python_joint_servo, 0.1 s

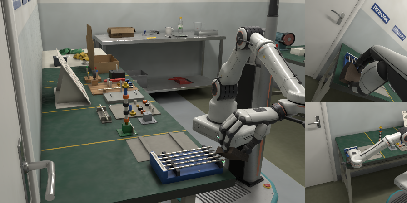R joints -68 28 92 -97 98 92, 501 448 81, 44 -19 -88, 77 -42 48, 44, tips 21 32 177, 30 98 178, 5 97 178, -18 90 173, -39 93 155. Torso joints 295. Base. Camera 1304 1077 600, -55 -77 -33, -81 58 0
arm.servo_j([-1.187, 0.487, 1.610, -1.686, 1.710, 1.600])
arm.gripper.move(0.044)
arm.move_thumb(0.021, 0.032, 0.177)
arm.move_index(0.030, 0.098, 0.178)
arm.move_middle(0.005, 0.097, 0.178)
arm.move_ring(-0.018, 0.090, 0.173)
arm.move_little(-0.039, 0.093, 0.155)
torso.move(0.295)
base.move(0.000, 0.000, 0.000)

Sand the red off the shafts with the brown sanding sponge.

arm.servo_j([-1.187, 0.466, 1.627, -1.687, 1.710, 1.597])
arm.gripper.move(0.029)
arm.move_thumb(0.021, 0.038, 0.176)
arm.move_index(0.030, 0.095, 0.178)
arm.move_middle(0.006, 0.095, 0.177)
arm.move_ring(-0.018, 0.091, 0.173)
arm.move_little(-0.039, 0.094, 0.155)
